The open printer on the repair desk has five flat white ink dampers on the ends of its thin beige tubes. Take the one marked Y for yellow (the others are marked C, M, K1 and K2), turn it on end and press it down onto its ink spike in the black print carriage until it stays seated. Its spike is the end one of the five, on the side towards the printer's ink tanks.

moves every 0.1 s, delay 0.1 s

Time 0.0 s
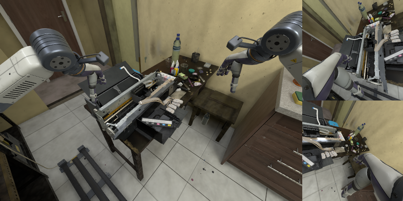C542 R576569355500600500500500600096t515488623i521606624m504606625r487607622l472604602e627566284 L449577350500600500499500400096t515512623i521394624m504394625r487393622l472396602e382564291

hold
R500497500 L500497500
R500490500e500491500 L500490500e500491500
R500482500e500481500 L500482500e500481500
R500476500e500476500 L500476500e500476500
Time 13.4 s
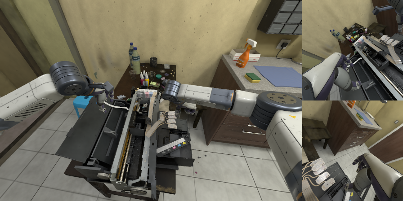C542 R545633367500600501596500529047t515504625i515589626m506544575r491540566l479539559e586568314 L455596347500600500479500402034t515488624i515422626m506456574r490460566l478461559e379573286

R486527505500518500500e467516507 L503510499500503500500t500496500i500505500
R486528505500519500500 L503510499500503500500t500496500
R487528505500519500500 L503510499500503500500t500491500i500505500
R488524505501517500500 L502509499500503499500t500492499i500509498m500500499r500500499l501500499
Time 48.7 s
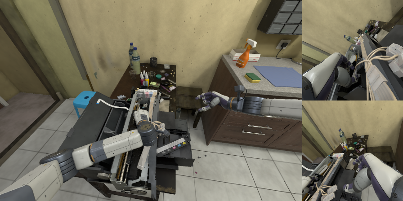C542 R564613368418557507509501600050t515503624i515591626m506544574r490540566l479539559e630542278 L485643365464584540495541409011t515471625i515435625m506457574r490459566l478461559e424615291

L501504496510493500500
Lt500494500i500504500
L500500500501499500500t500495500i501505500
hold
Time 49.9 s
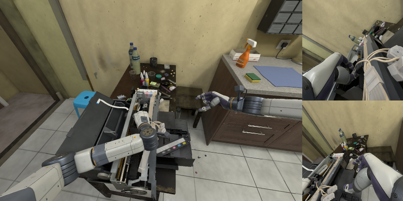C542 R564613368418557507509501600050t515503624i515591626m506544574r490540566l479539559e630542278 L485643365467583545498547412000t515461624i517441625m506456570r490459562l479460556e422615290

L500494504492509495500t504481493m500500497r500500497l500500498
L500497502m500500497l500499498
hold
Lt505482493i503517493m500500497r500499497l500499498
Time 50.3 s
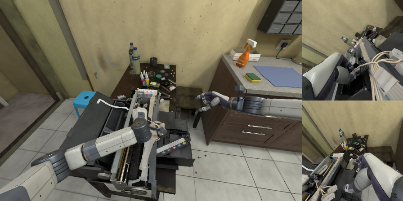C542 R564613368418557507509501600050t515503624i515591626m506544574r490540566l479539559e630542278 L486641366476589540492539408000t514461624i516442625m506456566r490459559l479460553e419613291

hold
Lt505483493m500499498l500499498
Li503516494r499499499
Lm500499499
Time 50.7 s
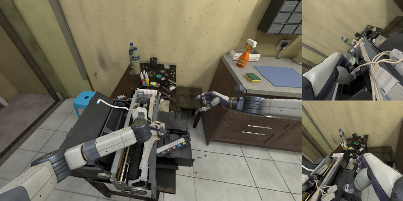C542 R564613368418557507509501600050t515503624i515591626m506544574r490540566l479539559e630542278 L486641366476588540492539408000t514462624i516442625m506456563r490458557l478458551e418613291

Lt505482493i503517493r499498499
L501501500503497500500
L501502501506493500500e510504501
L501505501507492501500
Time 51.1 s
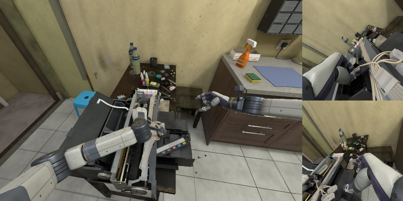C542 R564613368418558507509501600050t515503624i515591626m506544574r490540566l479539559e630542278 L486641366474587541494541409000t514461624i516442625m506455563r489457556l478458551e420614291

L502506502506494502500i503518493
L501508501t505481493
L501507500502499500500
L501507499
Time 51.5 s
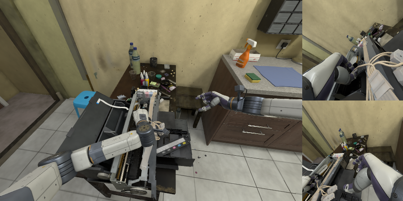C542 R564613368418557507509501600050t515503624i515591626m506544574r490540566l479539559e630542278 L486643366470584545500547412000t514461624i516442625m506455563r489457556l478458551e423616290

L501506499
L501504500t505483493i503517493
hold
hold
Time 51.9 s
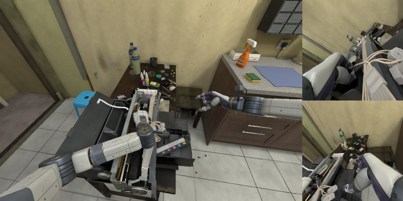C542 R564613368418557507509501600050t515503624i515591626m506544574r490540566l479539559e630542278 L486645366470584546500548412000t514461624i516441625m506455563r489457556l478458551e423616290

hold
hold
Lt506482493i503518493
Lt504489496i502511496
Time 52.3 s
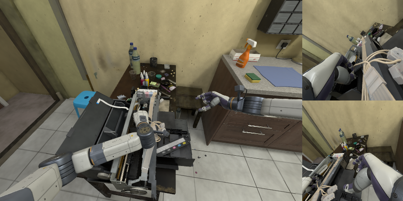C542 R564613368418557507509501600050t515503624i515591626m506544574r490540566l479539559e630542278 L486645366470584546500548412000t514462624i516442625m506455563r489457556l478458551e423616290

Lt500498499i500502499
Lt500502500i500498500
Lt500504500i500496500
Lt501504500i500496500
hold
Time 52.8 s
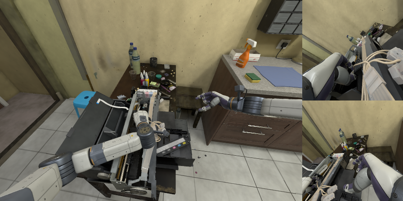C542 R564613368418557507509501600050t515503624i515591626m506544574r490540566l479539559e630542278 L486645366470584545500548412003t514465624i516438625m506455563r489457556l478458551e423616290

Lt500504500i499499500m500502503r500502504l500501503
Lt500504500m500502504l500502504
Lr500501504
Lm500500502r500500502l501501502
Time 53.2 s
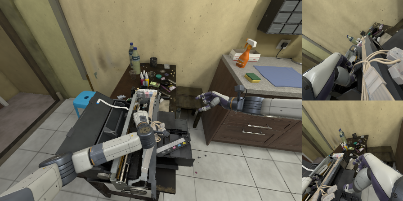C542 R564613368418557507509501600050t515503624i515591626m506544574r490540566l479539559e630542278 L486645366470584545500548412007t514469624i515437625m507457566r490459559l478460554e423616290

Lm500500502
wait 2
L498495496502502501500m500499501
L496490493505503502500i500499501
L496488490507502504500m500500502r500500502l500500501
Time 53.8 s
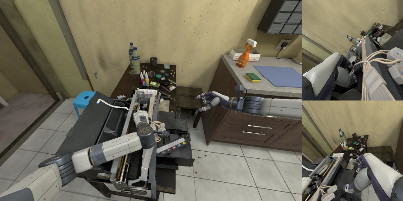C542 R564613368418557507509501600050t515503624i515591626m506544574r490540566l479539559e630542278 L486645366470583546499548412008t514470624i515437625m507457568r490458561l478460555e422616289

L497490490507501505500t501497500i501504500m500500506r500501506l501501504
L498494492506500506500t501493499i501509498m500500505r500501504
L499498495504500505500t501497501i500503500m499499504r500501503
L500500497t501494498i501508497m500499500
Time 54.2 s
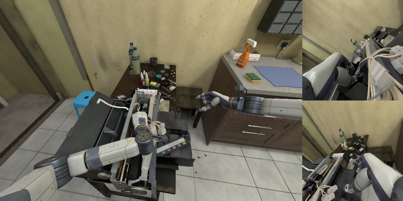C542 R564613368418557507509501600050t515503624i515591626m506544574r490540566l479539559e630542278 L484640362465576555493557418002t515466623i516441625m507457573r490459565l479461559e420616288

Lt500501501i500498501m500500501l500500501
L500500500
Lt499500501i499500501
Lt500496500i500504500
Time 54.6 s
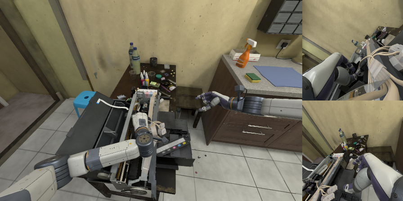C542 R564613368418557507509501600050t515503624i515591626m506544574r490540566l479539559e630542278 L484640362464575556493557418002t515466624i516441625m507457574r490460566l479461560e420617288

Lt500495500
Lt500496500i500504500
Lt500496500i501504500
Lt500496500i501504500
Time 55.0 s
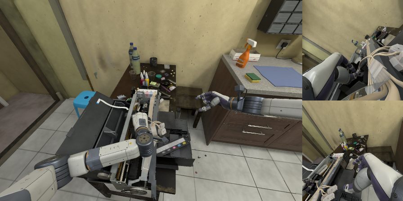C542 R564613368418557507509501600050t515503624i515591626m506544574r490540566l479539559e630542278 L484640362464575556493557418000t515461624i516446625m507457574r490460566l479461560e420617288

Lt500499500i500502500
Lt501491497i502510497m500500499r500500499l500499499
Lt502479491i504522490m500500497r500500497l501500497
Lt503476489i505524488l501500497
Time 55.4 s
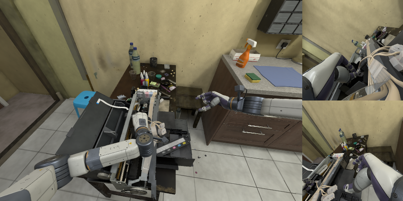C542 R564613368418557507509501600050t515503624i515591626m506544574r490540566l479539559e630542278 L484640362464575556493557418000t515460624i517448626m507457574r490460566l479461560e420617288

Lt501485495i502515494m500500497r500500497l501499497
Lt501495498i501505498m500500497r500500497l501499497
L500501501t501498499i501502499m500500497
L500504503m500500497r500500497l500500498
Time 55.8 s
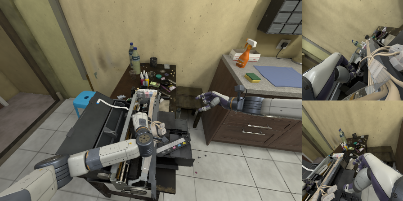C542 R564613368418557507509501600050t515503624i515591626m506544574r490540566l479539559e630542278 L484640362464575556493557418000t514459624i517449625m507457570r490460561l479460555e420617288

L501505505m500500497r500499498l500499499
L501505504m500499499e503498503
L501504503r500499500
L500505502m500500501r500499501l500500501
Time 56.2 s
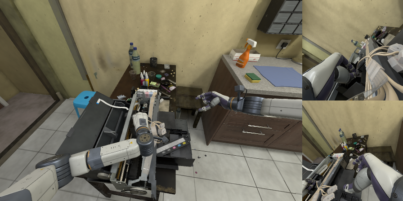C542 R564613368418557507509501600050t515503624i515591626m506544574r490540566l479539559e630542278 L484642364464575556493557418000t515459624i517448626m507456567r490459559l479459554e420616289

L501505502
L501505503498500500500
L501504505497500500500
L501504505495500501500
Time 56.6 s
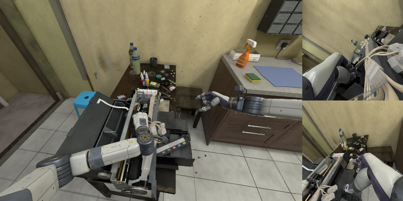C542 R564613368418557507509501600050t515503624i515591626m506544574r490540566l479539559e630542279 L484643365464576555493556418000t515459624i517446626m507456568r490458560l478459555e421616289

L502504503
L502504501497500500500t501492497i502511496m500500501
Lt502487495i503517494
Lt501493498i502511497
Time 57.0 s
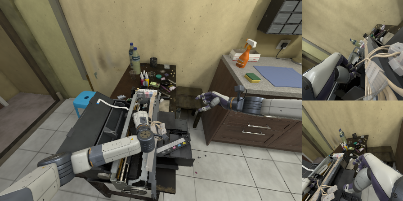C542 R564613368418557507509501600050t515503624i515591626m506544574r490540566l479539559e630542279 L484643366463577552493554416000t515456623i518445626m507456568r490458560l478459555e422616290

Lt501496499i500510497r500501501l501501501
Lm500500501
Lr500501502l500501501
Li501510497m500500501l500500501
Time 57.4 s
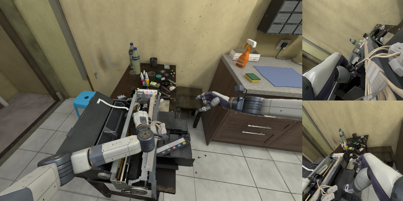C542 R564613368418557507509501600050t515503624i515591626m506544574r490540566l479539559e630542279 L484643366464577552493554416000t515457623i516446626m507456569r490459561l479460555e422616290

L501503500m500500501
L501500500
L501496499
L501493498499501499500t502493498i502510496
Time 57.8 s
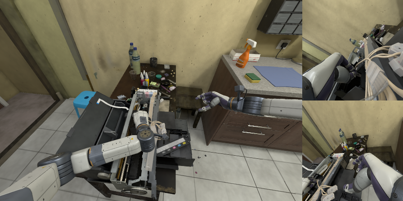C542 R564613368418557507509501600050t515503624i515591626m506544574r490540566l479539559e630542278 L484642366464578552493553416000t514458624i516448626m507456570r490460562l479460556e422616290

L500491497
L500492496499498498500t502496499i501504498m500500501r500500501l500500501
L501495496498495498500t501503500i499497500m500500503r500500502l500500502
L502500497497495498500t501513501i498487500m500500504
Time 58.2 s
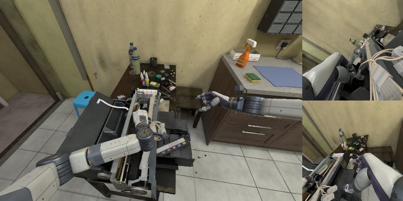C542 R564613368418557507509501600050t515503624i515591626m506544574r490540566l479539559e630542278 L484640364465579550495552415000t514458624i517447626m507456571r490460563l478460557e421615290

L501502499498496498500t500513501r500500502l500500502
Lr500500502
hold
Ll501501501
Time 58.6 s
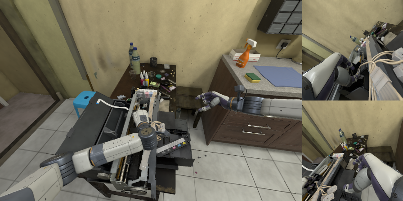C542 R564613368418557507509501600050t515503624i515591626m506544574r490540566l479539559e630542278 L485640364464581547500550414010t515471625i515435626m507456574r490460566l478460559e423616290

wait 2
L500501500499500501500
L500503501494500503500
L501505503489500505500e506494509
L502507505486501506500
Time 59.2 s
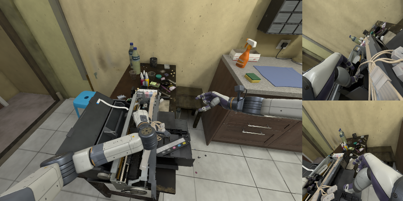C542 R564613368418557507509501600050t515503624i515591626m506544574r490540566l479539559e630542278 L485641364463581544499548412010t515471625i515435626m507456574r490460566l479461560e424616290

L501508506486502505500
L500506504490501503500
hold
hold
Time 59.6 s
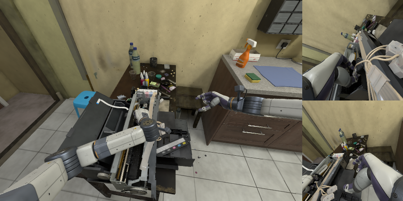C542 R564613368418557507509501600050t515503624i515591626m506544574r490540566l479539559e630542278 L485644365458586530495531405010t515471625i515435626m507456574r490460566l479461560e427614294

Lt500493500i500505500
hold
Lt501493500i501506500
Li501504500
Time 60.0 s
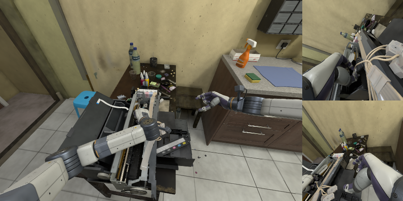C542 R564613368418557507509501600050t515503624i515591626m506544574r490540566l479539559e630542278 L485644365458586530495531405004t515467625i515438626m507456574r490460566l479461560e427614294

Lt501492498i501508498m500500499r500500499l500500499
Lt501485494i502515494m500500497r500500497l500500497
L500500500500501499500t502482493i503517493l501500497
L500497500500503495500t501485494i502514494m500500497r500500497
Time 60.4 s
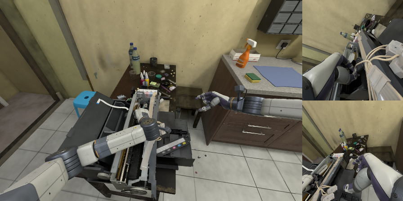C542 R564613368418557507509501600050t515503624i515591626m506544574r490540566l479539559e630542278 L485644365458586530495531405000t515463625i516442625m507456573r490460565l479461559e427614294

L500494501500505491500i503515494m500500497r500500497l501499497
L499493502500506488500t502483494i503517494m500500497
L499493503501506487500t502482493i503518493m500500497r500500497
L499496502501504491500t503481492i503519492m500500497r500500497l500500498
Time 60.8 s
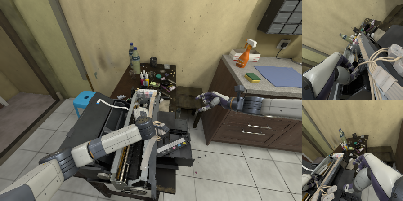C542 R564613368418557507509501600050t515503624i515591626m506544574r490540566l479539559e630542278 L485642366471590532493532405000t514462624i516442625m507456569r491460561l479460555e420614291

Lt503482493i503518493m500500497l500500498
Lt504483494i503517493m500500497r500499497l500500498
Lt504484494i503516493m500500497l500499498
Li503515494m500500497
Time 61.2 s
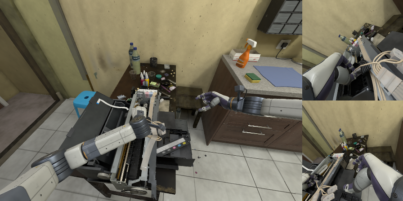C542 R564613368418557507509501600050t515503624i515591626m506544574r490540566l479539559e630542278 L485641366477591534492533406000t514462624i516442625m507456566r491459558l479460552e419614291

L501500500501499501500t504485495m500499498r499499499
L501502502503495502500t503484494i502516494l500499499
L502504502505493503500t504483494r499499499
L502507501506494504500r500498499
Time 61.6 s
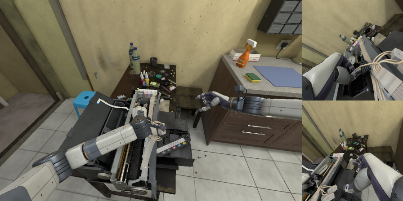C542 R564613368418558507509501600050t515503624i515591626m506544574r490540566l479539559e630542278 L485641366475590535494534406000t514463624i517442625m507455563r490459557l479459551e420614291

L502508500505496503500
L501509500t504484494e503501500
L500507498
L500504495t504485495i503515494
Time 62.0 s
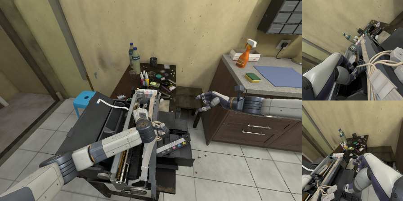C542 R564613368418557507509501600050t515503624i515591626m506544574r490540566l479539559e630542278 L485644367469587538499540408000t514462624i516442625m507455563r490457556l478458551e423616291

L500501492
L499501490t504486495
L499501489
L499501488
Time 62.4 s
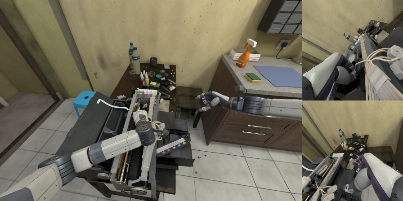C542 R564613368418557507509501600050t515503624i515591626m506544574r490540566l479539559e630542278 L485645364469587539499540409000t515462624i517442625m507455563r490457556l478458551e422617289

L500500492495500501500t503484494i502517494
L500498501488500501500t500489496i501511496
L500497507482500501500t499498499i500504498r500500501l500500501
L500497509480501502500t499501501i500501500m500501502r500501502l500500502
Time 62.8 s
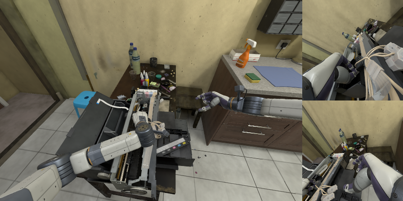C542 R564613368418557507509501600050t515503624i515591626m506544574r490540566l479539559e630542279 L485644362469590530499531405000t516456622i517447624m507455563r490457556l478458551e424616291

L501498507484501502500t500504502i500498501m499502511r500503510l501502509
Lt500499500i500502500m499501508r500502507l501502506
L500499501497500500500t501495498i501505498m500500502r500500502l500501502
Lt500504501i500499501m500500502r500500502l500500502
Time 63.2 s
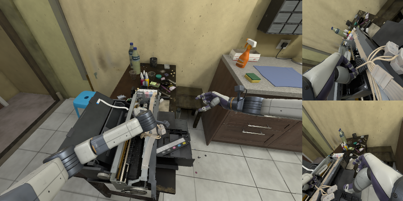C542 R564613368418557507509501600050t515503624i515591626m506544574r490540566l479539559e630542278 L485644363467593514497513401000t515459623i516446625m506457571r490459564l479460558e426613294

Lm500500502
Lt500504501m500501503r500500502l500501503
Lm500500502r500500502
hold
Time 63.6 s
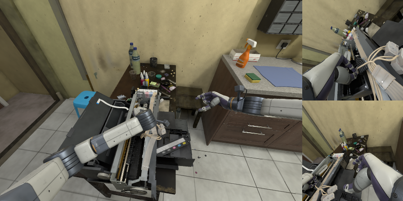C542 R564613368418557507509501600050t515503624i515591626m506544574r490540566l479539559e630542278 L485644363467594513497513401000t515462624i516444626m506457573r490459565l479461559e427613294

Li499500500
L499499500502500499500
L499495499506501495500e488500496
L499494498507502494500
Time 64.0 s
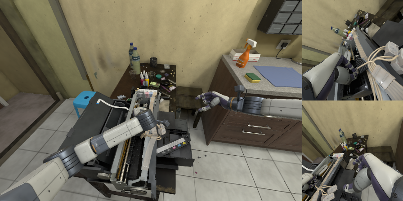C542 R564613368418557507509501600050t515503624i515591626m506544574r490540566l479539559e630542278 L485643363468594515497515401000t515462624i516444626m506457574r490460566l478461560e425613293

L499495498505501496500
hold
hold
hold
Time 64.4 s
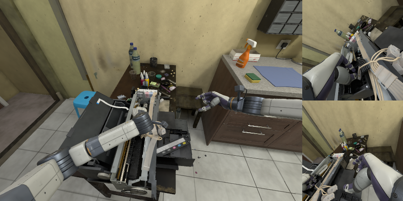C542 R564613368418557507509501600050t515503624i515591626m506544574r490540566l479539559e630542278 L485642363473594521497521402000t515462624i516444626m506457574r490460566l478461560e423614292

L500500500t500501501i500499500
L500499499503500501500t500509500i499491499
L500498498505499502500t500509500i499491500
L500498497509499503500i499492500
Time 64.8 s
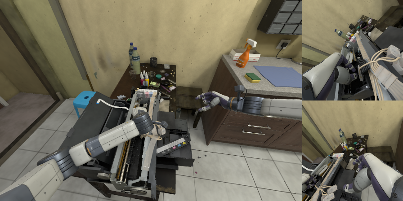C542 R564613368418557507509501600050t515503624i515591626m506544574r490540566l479539559e630542278 L485641363473594522497522402000t515464625i516443626m506457574r490460566l478461560e423614292

L501498496511498504500
L501498496512498505500
L501497497512498505500
L500498497511499505500
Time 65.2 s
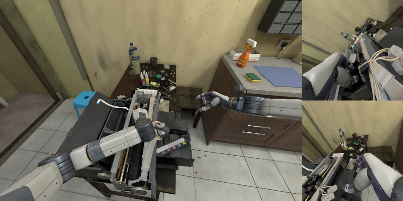C542 R564613368418557507509501600050t515503624i515591626m506544574r490540566l479539559e630542278 L485640362466587535498537407010t515471624i515435626m506457574r490460566l478461560e423616290

L500499498508499504500
hold
hold
hold
